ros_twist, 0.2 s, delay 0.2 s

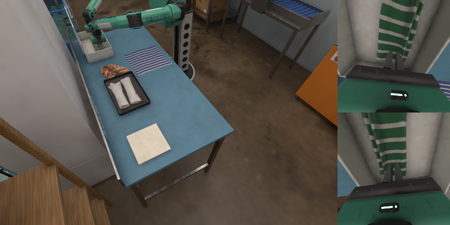R 722 -159 43, 6 0 -100, 100 1 6, 7. L 721 48 47, 6 -1 -100, -100 1 -6, 9. Base. Camera 854 1535 967, -28 -53 -80, -88 48 -1

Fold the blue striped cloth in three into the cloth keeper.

right_twist: {linear: {x: -0.035, y: 0.001, z: -0.015}, angular: {x: 0.00, y: 0.00, z: 0.00}}
right_gripper: {position: 0.009}
left_twist: {linear: {x: -0.035, y: 0.000, z: -0.016}, angular: {x: 0.00, y: 0.00, z: 0.00}}
left_gripper: {position: 0.009}
cmd_vel: {linear: {x: 0.000, y: 0.000}, angular: {z: 0.00}}
